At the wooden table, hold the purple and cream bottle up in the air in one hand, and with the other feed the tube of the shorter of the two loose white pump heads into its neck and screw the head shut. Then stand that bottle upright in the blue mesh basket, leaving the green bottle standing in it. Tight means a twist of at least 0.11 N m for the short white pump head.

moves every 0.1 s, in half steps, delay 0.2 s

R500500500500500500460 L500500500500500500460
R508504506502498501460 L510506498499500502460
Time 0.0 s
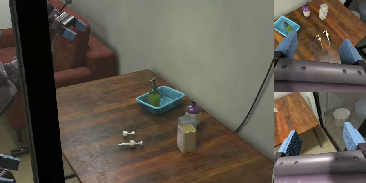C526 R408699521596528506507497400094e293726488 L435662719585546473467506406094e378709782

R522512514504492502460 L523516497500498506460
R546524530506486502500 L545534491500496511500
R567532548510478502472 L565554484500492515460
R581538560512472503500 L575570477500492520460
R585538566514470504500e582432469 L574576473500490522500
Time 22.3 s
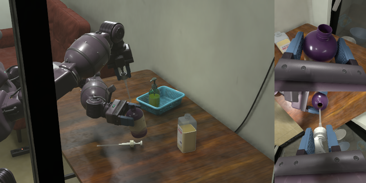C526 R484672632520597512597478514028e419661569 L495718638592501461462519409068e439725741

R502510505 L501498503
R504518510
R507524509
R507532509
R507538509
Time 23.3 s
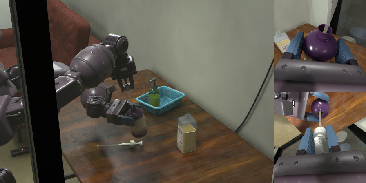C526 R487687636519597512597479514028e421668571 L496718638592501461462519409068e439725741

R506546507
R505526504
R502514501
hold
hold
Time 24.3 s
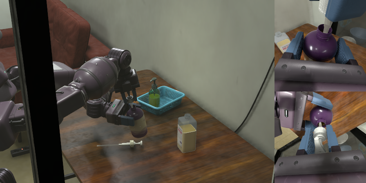C526 R489700638519597512597479514028e423676571 L496718638592501461462519409068e439725741

hold
hold
R502506501
R506512502
R507520503
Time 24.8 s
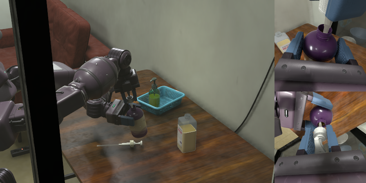C526 R489700638519597512597479514028e423676571 L496718638592501461462519409068e439725741

R509524504
R507526503
R506524502
R504522502
R504518502
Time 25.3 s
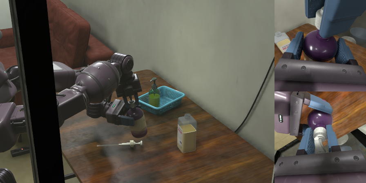C526 R491705639519597512597479514028e424678572 L496718638592501461462519409068e439725741

R503516503
R501512503500506500500
R501510503507542505500
R500506500515582511500
R500506500521604513500
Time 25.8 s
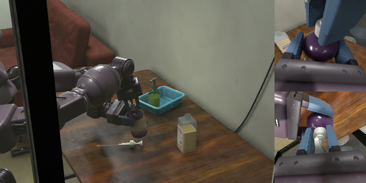C526 R492709639519597512598480502028e424680573 L496718638592501462462519409068e439725742

R499506502521608513500
R501506503521608513500
R501506503521608513500
R499506502522608514500
R499506502523610512500 L499496497
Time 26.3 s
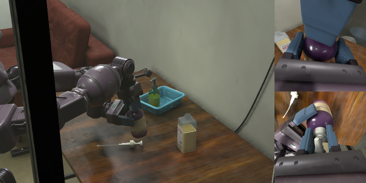C526 R492709639519597512567496426028e424680573 L496718638592501462462519409068e439725741

R501506503521610513500
R500506504521608513500
R500506504521608513500
R498506504522608514500
R498504504522608514500
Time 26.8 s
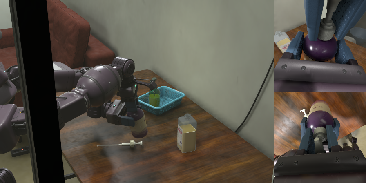C526 R492709639519597511476516404028e424681573 L496718638592501462462519409068e439725741

R500504504522608514500
R500504504521608513500
R500504504521602513540
R500504504514566508540
R499504502506526502540
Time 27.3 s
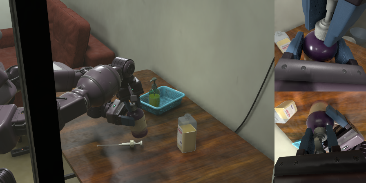C526 R492709639519597512405521478028e424681573 L496718638592501462462518409068e439725741

R498504504500504500540
R501504503500500500539
hold
hold
R498498499
